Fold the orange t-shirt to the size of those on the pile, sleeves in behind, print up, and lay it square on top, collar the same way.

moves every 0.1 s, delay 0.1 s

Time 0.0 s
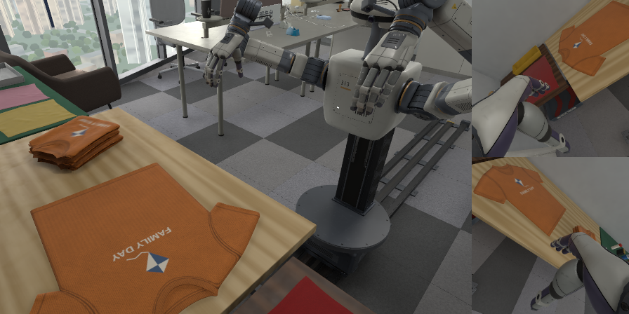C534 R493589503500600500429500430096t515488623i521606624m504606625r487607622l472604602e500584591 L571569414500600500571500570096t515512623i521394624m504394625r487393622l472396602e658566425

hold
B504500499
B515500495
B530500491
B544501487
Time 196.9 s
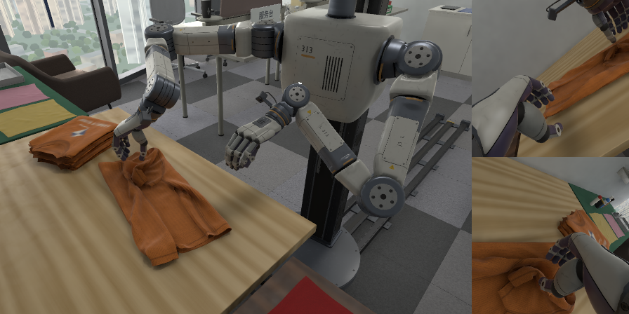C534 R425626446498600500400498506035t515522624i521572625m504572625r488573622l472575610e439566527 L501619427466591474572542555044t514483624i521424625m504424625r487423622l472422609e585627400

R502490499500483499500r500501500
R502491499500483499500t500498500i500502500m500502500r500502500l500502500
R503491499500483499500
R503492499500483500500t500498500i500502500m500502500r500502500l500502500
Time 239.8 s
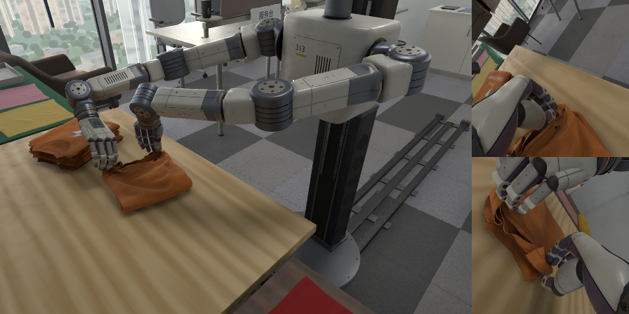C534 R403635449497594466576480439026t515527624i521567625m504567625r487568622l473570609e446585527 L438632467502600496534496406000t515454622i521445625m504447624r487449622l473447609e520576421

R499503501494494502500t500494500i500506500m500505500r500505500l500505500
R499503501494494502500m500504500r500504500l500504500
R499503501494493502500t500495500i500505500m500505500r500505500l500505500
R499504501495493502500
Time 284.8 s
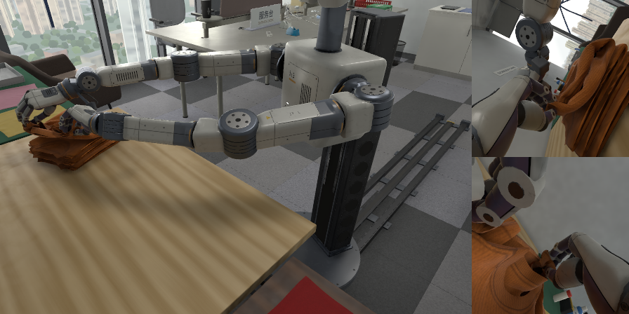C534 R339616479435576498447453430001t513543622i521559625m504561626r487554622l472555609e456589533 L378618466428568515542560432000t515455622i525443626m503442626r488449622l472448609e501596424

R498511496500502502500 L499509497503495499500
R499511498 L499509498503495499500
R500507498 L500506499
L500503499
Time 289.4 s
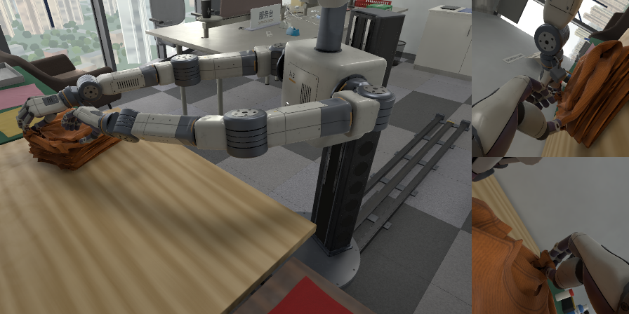C534 R338621478434575499446452431001t513544622i521559625m504561626r487554622l472555609e456591530 L384615461428569510551562441032t515477624i521430625m504429625r488429621l472427609e504587409

L519485500502497494500
L521484500502496494500t500503500i500497500m500497500r500497500l500497500
L523483500502496494500
L525483501501496494500t500504500i500497500m500497500r500497500l500497500
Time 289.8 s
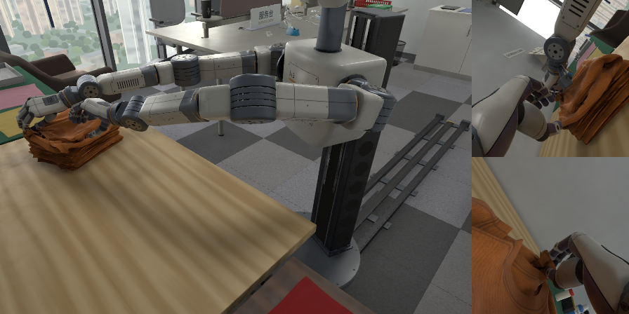C534 R338621478434575499446452431001t513544622i521559625m504561626r487554622l472555609e456591530 L392610461433573509558560445038t515480624i521427625m504426625r488426622l472424609e507567407

L527483501501496494500
L529482501501496494500t500503500i500497500m500497500r500497500l500497500
L531481502502496494500
L531482502502497495500r500498500
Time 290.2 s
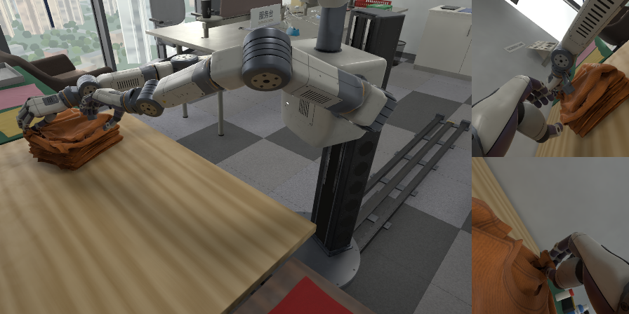C534 R338621478434575499446452431001t513544622i521559625m504561626r487554622l472555609e456591530 L403603461438578507565556450045t515483624i521424625m504423625r488423622l472421609e514547411

L521488501501498496500
L509495500500499498500
hold
hold
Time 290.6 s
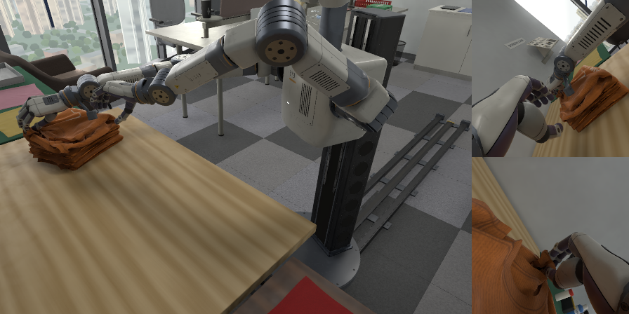C534 R338620478434575499446452431001t513544622i521559625m504561626r487554622l472555609e456591530 L410599461441580506569555453046t515484624i521423625m504422625r488422621l472420609e520536415

hold
R499500499499500501500
R498500498499500502500t505518492i499486495m500490496
R498502498499500502500t504513495i499489497m500492497r500501500l500501500
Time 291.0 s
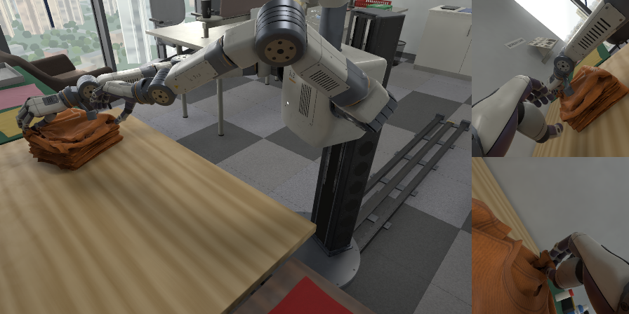C534 R338620478433575499446451431001t513544622i521559625m504561626r487554622l472555609e456592530 L410599462441580506569554452046t515484624i521423625m504422625r488422621l472420609e520535415

R499500499499500502500t503499500i499497499m500497498r500505500l500505500
R500500500499501501500t502491502i499502500m500500499r500507500l500507500
R500498501499501501500t502487502i500505500m500503499r500509500l501507500
R500497500t501488502i500506501m500504500l500506500
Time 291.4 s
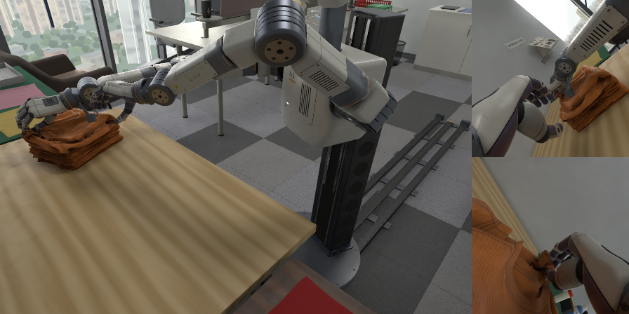C534 R338621477432573498447449432004t514540623i521558625m504560625r487558622l472560609e456592529 L410599462441580506569554452046t515484624i521423625m504422625r488422621l472420609e520536415

R500496500499500501500t500491501i500506500m500505500r500505500l500506500
R500496499t500494500r500503500
R500495500500501501500t500496500i500504500m500504500r500504500l500505500
R500492501500501500500
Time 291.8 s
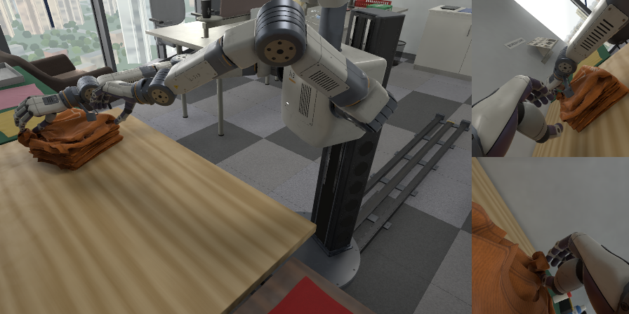C534 R337619477431572498447448433023t515527624i521566625m504565625r487565622l473567609e456592531 L410599462441580506569554452046t515484624i521423625m504422625r488422621l472420609e520536415

R500489501500501498500t500497500i500504500m500504500r500505500l500504500
R500485501500501497500r500503500l500503500
R500481501501501498500t500496500i500504500m500504500r500504500l500504500
R501480502501501498500
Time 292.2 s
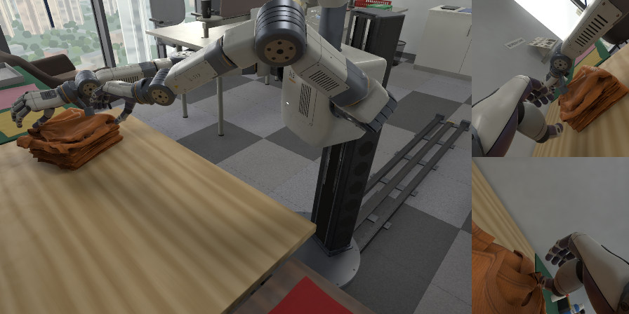C534 R337616477432574499446449433030t515525624i521569625m504569625r487570622l473572609e456589531 L410599462441580506569554452046t515484624i521423625m504422625r488422621l472420609e520536415

R501481502501501497500t500497500i500503500m500503500r500503500l500503500
R502483504500502496500
R505484505500502495500t500498500m500502500r500502500l500502500
R508484510499501494500i500501500
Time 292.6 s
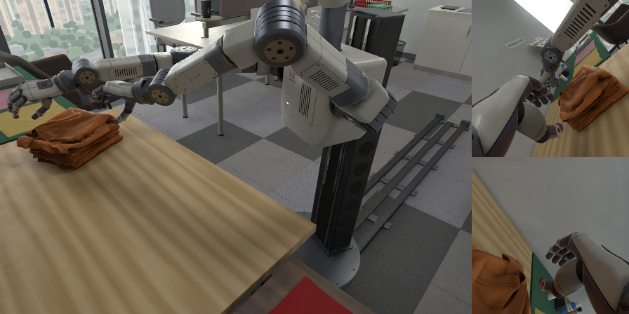C534 R338608479436577501442452434037t515521624i521573625m504573625r487573622l473575609e456585530 L410599462441580506569554452046t515484624i521423625m504422625r488422621l472420609e520536415

R510485513499501494500t500498500i500501500r500501500l500502500
R513486516499501493500i500501500m500501500r500501500l500501500
R516486517500501493500t500498500i500502500m500502500r500502500l500502500
R517486519499502493500l500501500
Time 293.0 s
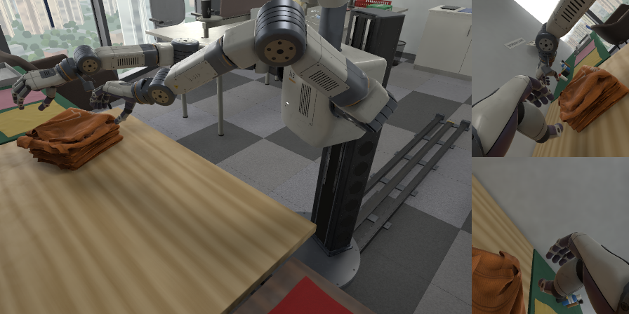C534 R342603483441581501438456435039t515520624i521574625m504574625r487574622l473577609e456580539 L410599462441580506569554452046t515484624i521423625m504422625r488422621l472420609e520536415

R517487519499502494500t500498500i500502500r500502500l500502500
R516488518499501494500l500501500
R515490517500501493500m500501500
R513490515500501491500
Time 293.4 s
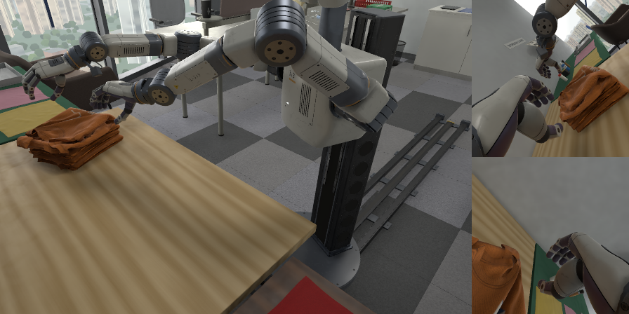C534 R349598490448585501433460437043t515518624i521576625m504576625r487577622l473579609e456576552 L410599462441580506569554452046t515484624i521423625m504422625r488422621l472420609e520536415

R513490514500501490500
R512490513500501489500e503488505
R512491514500501488500i500501500l500501500
R511492514500501488500
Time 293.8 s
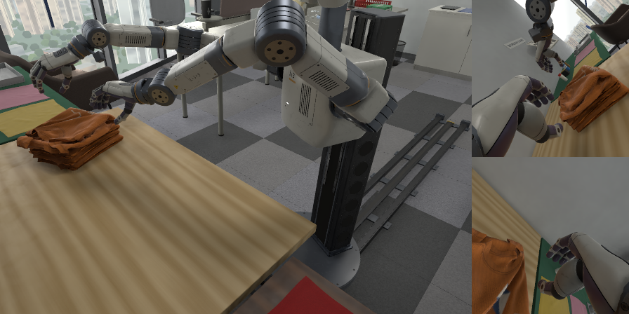C534 R355594495459591502428469438044t514517624i521576625m504577625r487577622l473579609e458572556 L410599462441580506569554452046t515484624i521423625m504422625r488422621l472420609e520536415

R511492513499500489500t501499500m500501500r500501500
R511493513500500489500
R511493514500501488500t500499500
R511493513500501488500
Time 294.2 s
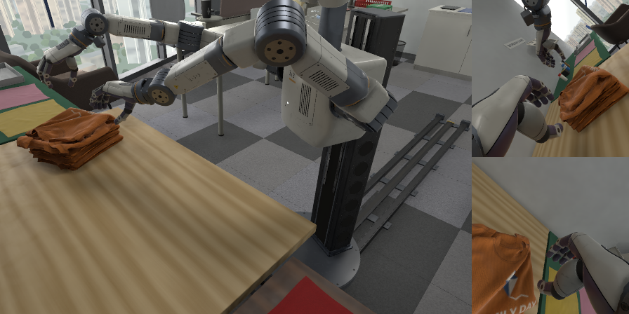C534 R360591501475597501423481439045t515517624i521577625m504577625r487578622l473580609e458569557 L410599462441580506569554452046t515484624i521423625m504422625r488422621l472420609e520535415

R510494512500501489500t500499500l500501500
R510496512500501489500
R510496511500501489500
R507497508
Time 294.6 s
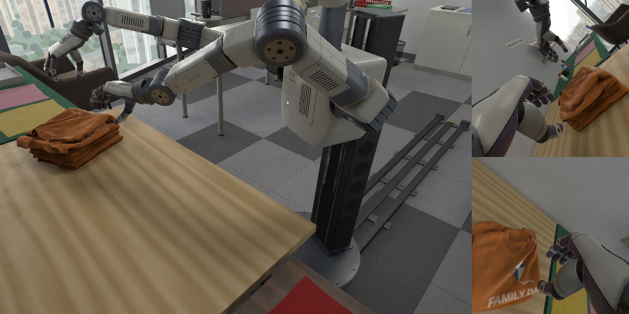C534 R364589506489599501420491440046t515516624i521577625m504578625r487578622l473580609e458567555 L410599462441580506569554452046t515484624i521423625m504422625r488422621l472420609e520535415

R503498503500500497500
R500500501
hold
hold
